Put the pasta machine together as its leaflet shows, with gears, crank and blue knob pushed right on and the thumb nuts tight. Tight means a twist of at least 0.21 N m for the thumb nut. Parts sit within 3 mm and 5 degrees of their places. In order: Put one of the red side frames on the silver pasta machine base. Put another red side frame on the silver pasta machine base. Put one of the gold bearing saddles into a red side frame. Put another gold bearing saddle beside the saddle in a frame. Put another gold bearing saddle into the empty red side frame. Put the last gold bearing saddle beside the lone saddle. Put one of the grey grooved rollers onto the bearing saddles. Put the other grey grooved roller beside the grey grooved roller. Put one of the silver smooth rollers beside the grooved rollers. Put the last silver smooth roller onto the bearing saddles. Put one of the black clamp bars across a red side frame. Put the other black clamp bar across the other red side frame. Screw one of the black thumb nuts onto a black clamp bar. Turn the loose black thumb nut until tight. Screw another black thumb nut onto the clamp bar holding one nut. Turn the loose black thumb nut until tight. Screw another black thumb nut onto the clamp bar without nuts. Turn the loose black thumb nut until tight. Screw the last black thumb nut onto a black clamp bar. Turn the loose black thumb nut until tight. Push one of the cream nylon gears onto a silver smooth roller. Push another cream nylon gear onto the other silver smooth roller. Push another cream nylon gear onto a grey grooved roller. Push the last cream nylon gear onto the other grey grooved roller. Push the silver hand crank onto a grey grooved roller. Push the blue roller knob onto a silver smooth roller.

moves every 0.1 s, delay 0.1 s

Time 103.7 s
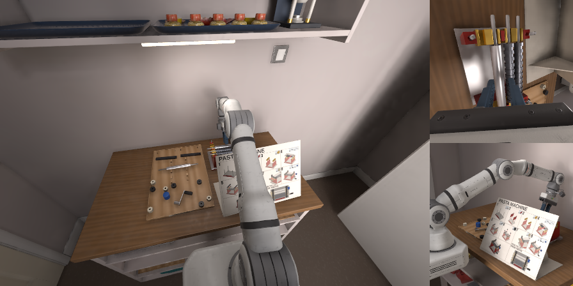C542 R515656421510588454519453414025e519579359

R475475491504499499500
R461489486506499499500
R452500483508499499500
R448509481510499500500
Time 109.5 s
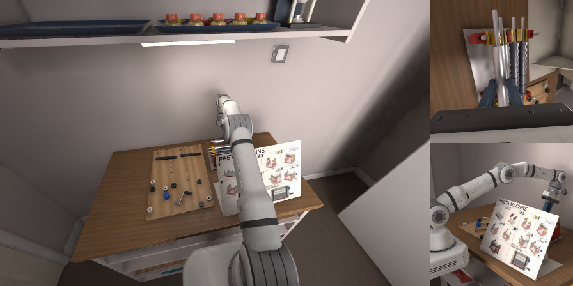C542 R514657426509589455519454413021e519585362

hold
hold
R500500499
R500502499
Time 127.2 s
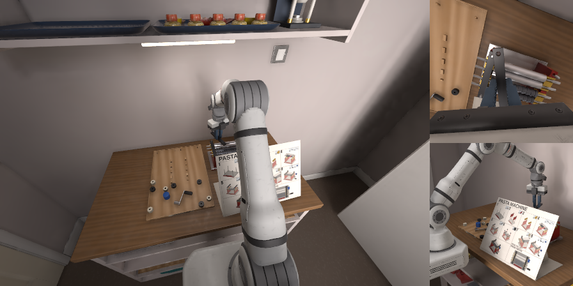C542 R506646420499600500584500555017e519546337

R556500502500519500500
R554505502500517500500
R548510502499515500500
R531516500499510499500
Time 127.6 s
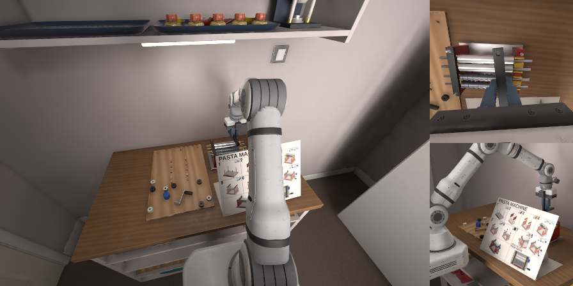C542 R528646421500600501595500530017e529546337

R515518500499506500500
R503513500499502500500
hold
hold
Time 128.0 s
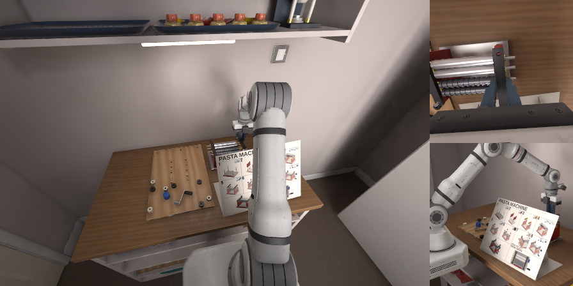C542 R537653421500600499598500520017e533549340

R500499499
hold
R500502500
R500504500
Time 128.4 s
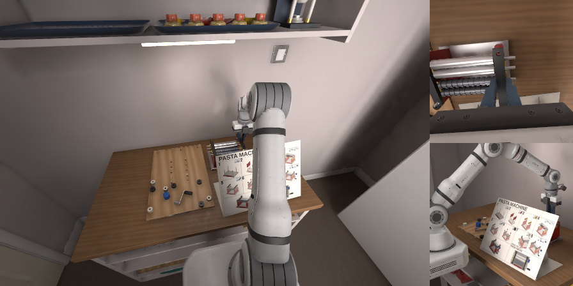C542 R537653421500600499598500520017e533549340

R500506500
R500506500
R500505500
R500505500
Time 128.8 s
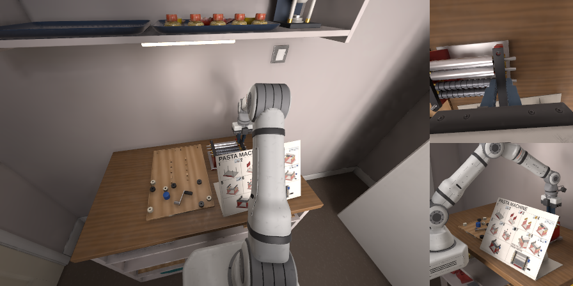C542 R537655421500600499598500520017e533550341

R500505500
R500505499
R500505499
R500506499
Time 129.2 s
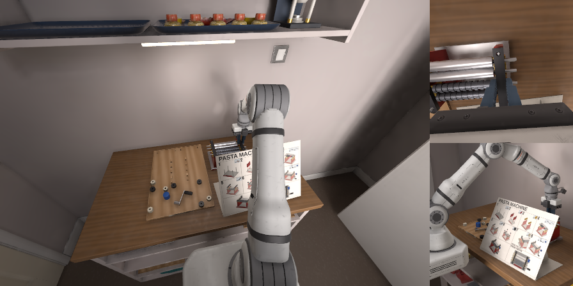C542 R537657421500600499598500520017e533550342

R500505500
R500503501
hold
R499502501
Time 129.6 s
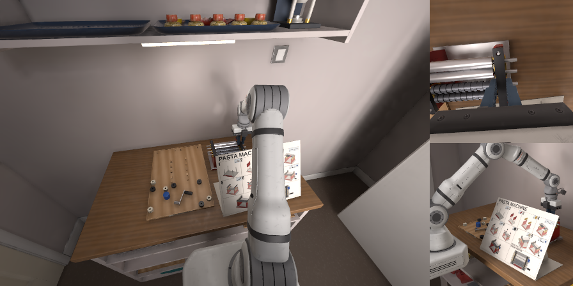C542 R537659421500600499598500520017e533551342

R499500499
hold
R500499498
R501499499500500500500
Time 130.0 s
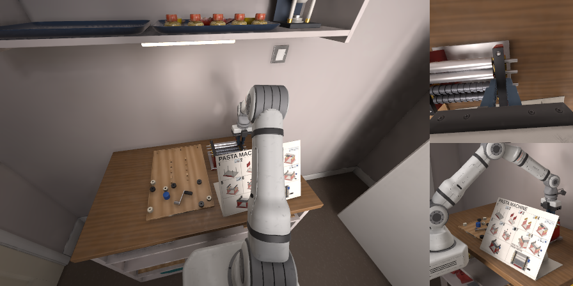C542 R536659421500600499598500520017e533551342

R502499499
R502499500
R501500501
R500502500
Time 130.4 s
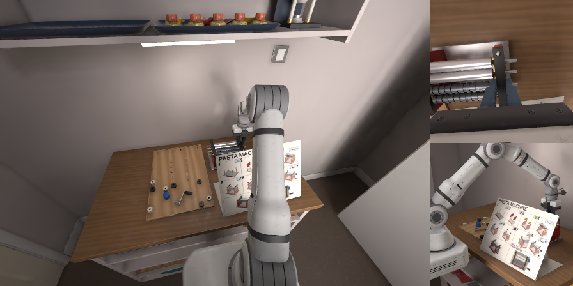C542 R537659421500600499598500520017e533551342

R499503500
R499503499
R500502500
hold
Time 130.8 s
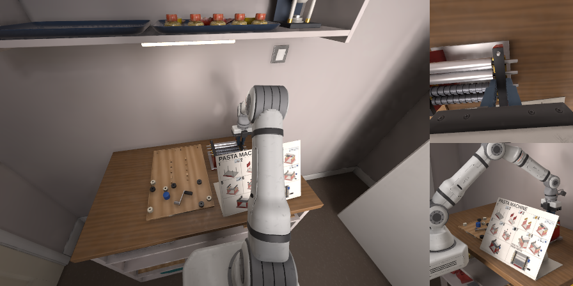C542 R537660421500600499598500520017e533552343

R500500500
hold
hold
hold
R500500500500500500510
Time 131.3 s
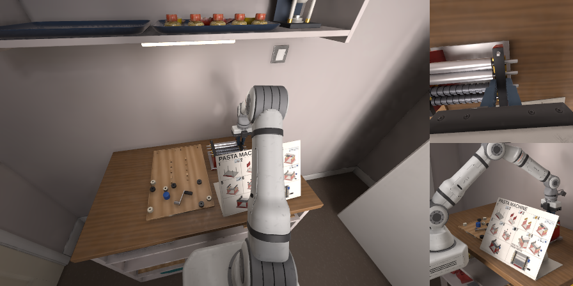C542 R537660421500600499598500520017e533552343

R500500500500500500507
hold
hold
hold
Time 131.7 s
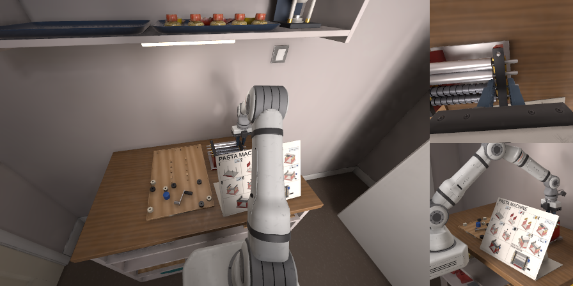C542 R537661421500600499598500520024e533552343

R500491500
R500479499500500500516
R494472499500497500500
R486472498500492500500
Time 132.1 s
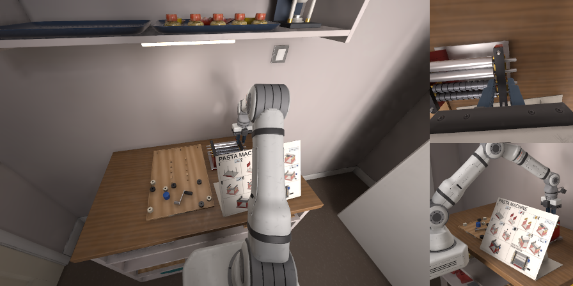C542 R536655421500600499598500521024e533550341

R472477495500486500500
R460482490500480500500
R452489483500475500500
R451495479500472500500
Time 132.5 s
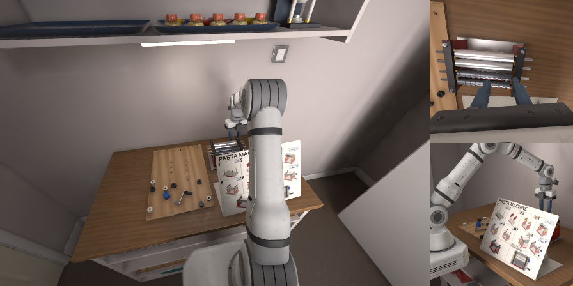C542 R524647418500600500591500542040e528545337

R452501475500470500500
R454504472500468500500
R456507469500466500500
R459509467500465500500
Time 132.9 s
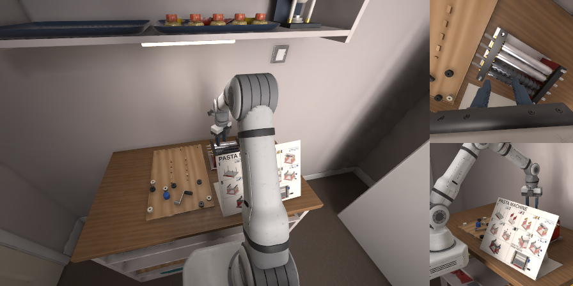C542 R505647408501600500565500576040e519541330

R462513464499464501500
R464515463499465501500
R467518461499466500500
R470521460500467500500
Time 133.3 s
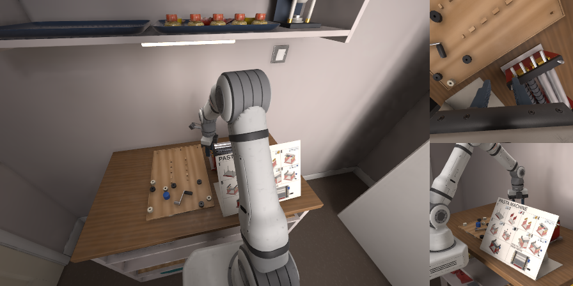C542 R489653393500600500520500598040e512537324

R475525460500468500500
R479529461500471501500
R484534466500475501500
R489537471500479500500
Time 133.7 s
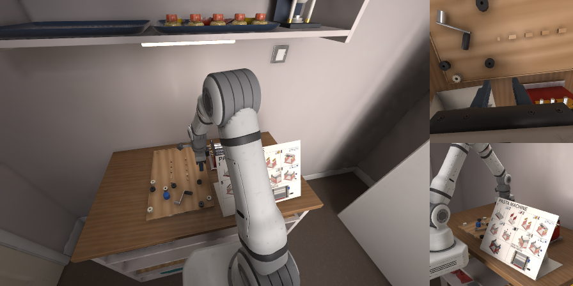C542 R479665375500600500473500596040e505536320

R494533481499485500500
R497525491499490500500
R500514497500495500500
R500506499
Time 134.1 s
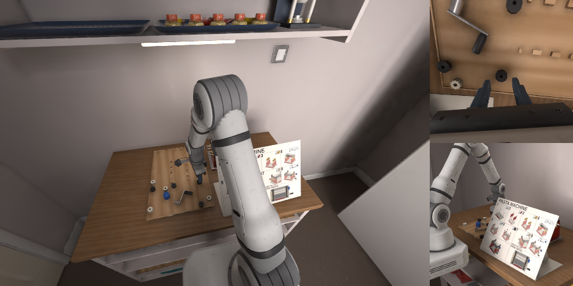C542 R477676370501600500458501591040e501540324

hold
hold
R500499501
hold
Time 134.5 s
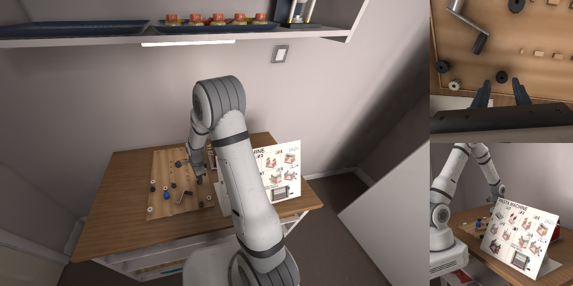C542 R477677370501600500458500591040e501540324

hold
R501499501
hold
hold
hold
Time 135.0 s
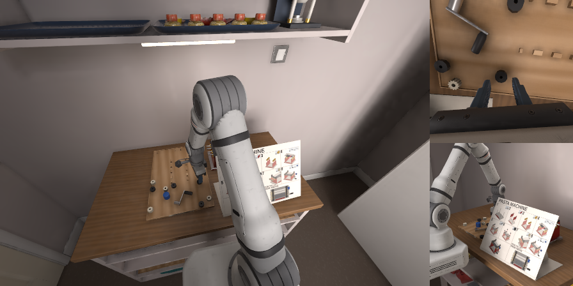C542 R478676370501600500458500591040e501540324

R499510499
R499520499500500501500
R499523500
R500519500
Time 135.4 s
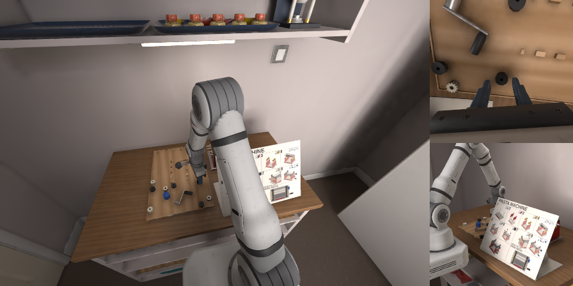C542 R477680370500600500458500591040e500542326

R500511500500500500500
hold
hold
hold
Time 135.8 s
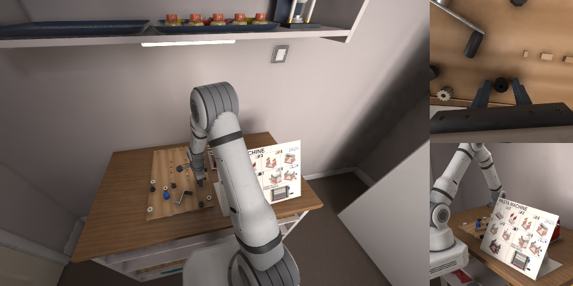C542 R477685370500600500458500591040e498546329

R500499499500500500460
hold
hold
hold
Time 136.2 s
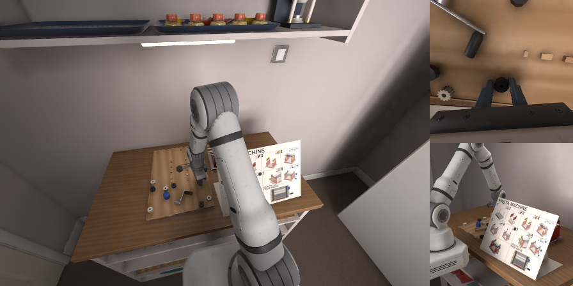C542 R477685370500600500458500591026e498545329

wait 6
R500501500
hold
hold
R499487504500501500500
R497473510500502500500
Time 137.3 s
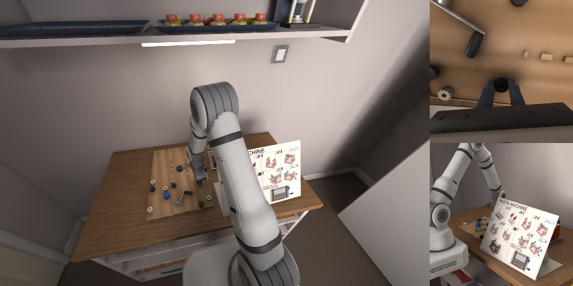C542 R477684370500600499458500591025e499545329

R496461521500503500500
R497459530500505500500
R501459537500506500500
R506459537500507500500
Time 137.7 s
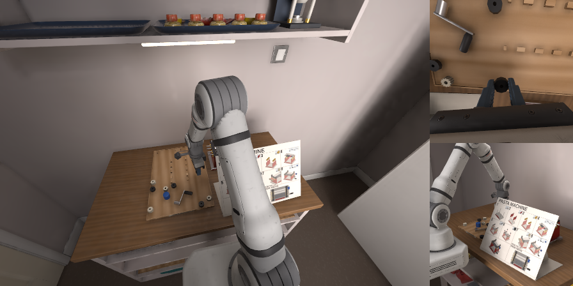C542 R476668382500600500464500593025e503540325

R514459534500507500500
R521460531500507500500
R530463526500507500500
R537470522500506500500
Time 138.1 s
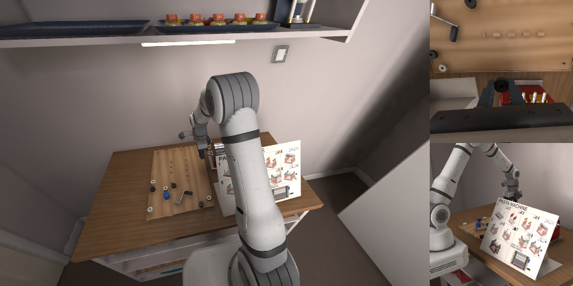C542 R484652395499600499473500596025e509538324

R540484514500505499500
R537499507500504499500
R524512502
R512518500500501500500
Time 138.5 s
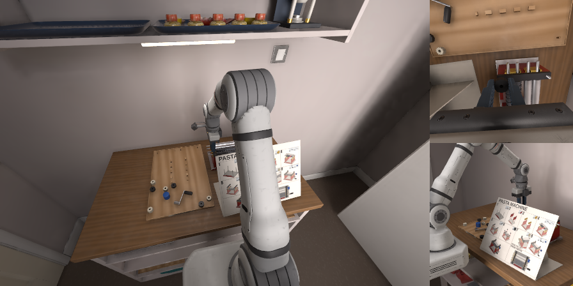C542 R497649399500600499479501598025e515537324

R503514500
hold
R500500499
hold
